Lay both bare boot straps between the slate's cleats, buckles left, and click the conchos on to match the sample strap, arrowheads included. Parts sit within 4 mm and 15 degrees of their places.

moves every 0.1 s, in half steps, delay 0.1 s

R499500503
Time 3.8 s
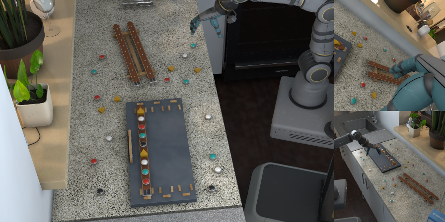C546 R521795631500600500404500526081t513490603i518589604m503590605e622770632

R499494503
R499480503e500482500
R499462503e500464500
R499452503e500448500
R501456502e502450499
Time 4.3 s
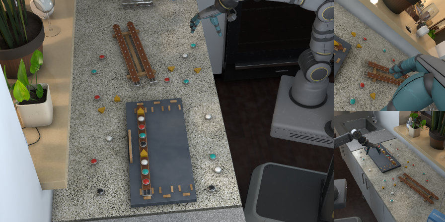C546 R521792631500600500404500527081t513490603i518589604m503590605e622767632

R500470500e502466499
hold
R498496501
hold
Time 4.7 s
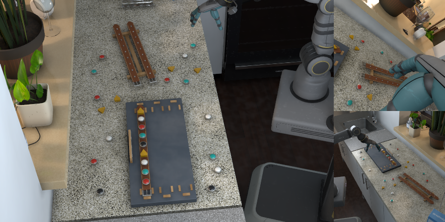C546 R521787631500600500404500527081t513490603i518589604m503590605e622760631

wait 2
B504499504
B513495514
B527490528
B540486541
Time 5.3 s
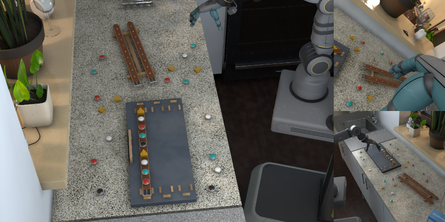C546 R520786630500600500403500525081t513490603i518589604m503590605e620761632

B551483552
B558481560
B562480564
B562480564
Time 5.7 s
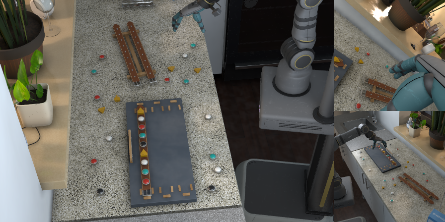C546 R503787625500600500401500512081t513490603i518589604m503590605e603761641

B558481560
B551483552
B540487541
B527491528
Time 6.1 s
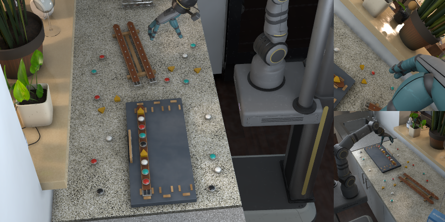C546 R483787616500600500400500495081t513490603i518589604m503590605e580761648

B513496513
hold
hold
hold
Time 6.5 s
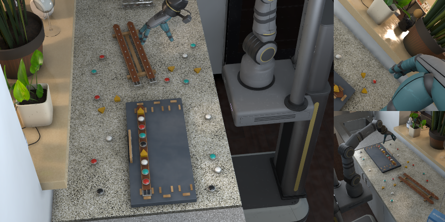C546 R478787612500600500401500490081t513490603i518589604m503590605e573761649

hold
R486514524500498500500t500502501i500498501m500498500
R477528546t500507501i500493501m500492500
R464546575500496500500t500511501i500489501m500488500
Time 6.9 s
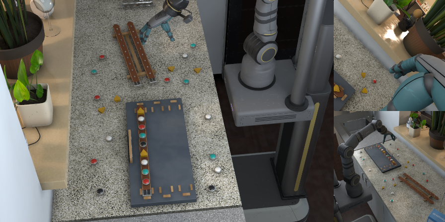C546 R478787613500600500401500490081t513490603i518589604m503589605e573761649

R454556593500494500500t500513500i500488500m500488500
R448564604500494500500t500512500i500489500m500488500
R447568607500494500500i500495500m500493500
R447570607500494500500t500511500i500493500m500495500
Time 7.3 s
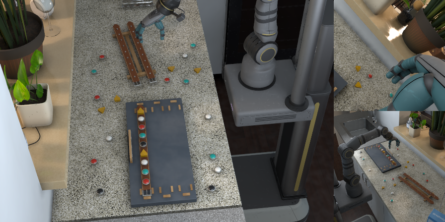C546 R472794625500600500401500487061t513503605i518576605m503577605e572761650

R447570607500494500500t500503500i500499500m500498500
R446570605500494500500t500504500i500498500m500498500
R448570604500494500500t501516498i500490499m500493499
R448572604500494500500t500499500i500498500m500498500
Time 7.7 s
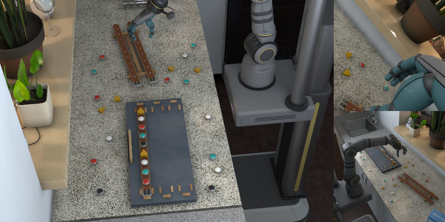C546 R462808645500600500402500483046t513511605i518570606m503570605e565761650

R450574604501494502500t500496500
R449578602501494502500
R450580599501492502500
R451584596
